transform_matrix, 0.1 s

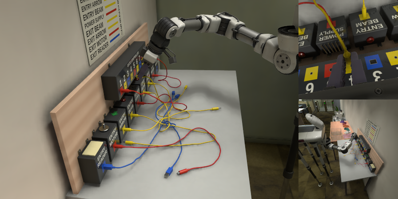R 820 42 210, 53 0 -85, 0 100 0, 11. Base. Camera 516 1052 643, 24 -85 -47, -97 -23 -8
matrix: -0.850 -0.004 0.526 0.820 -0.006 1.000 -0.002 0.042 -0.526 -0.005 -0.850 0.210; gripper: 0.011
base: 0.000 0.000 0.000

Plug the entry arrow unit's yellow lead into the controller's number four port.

matrix: -0.851 -0.005 0.525 0.820 -0.007 1.000 -0.001 0.042 -0.525 -0.004 -0.851 0.209; gripper: 0.000
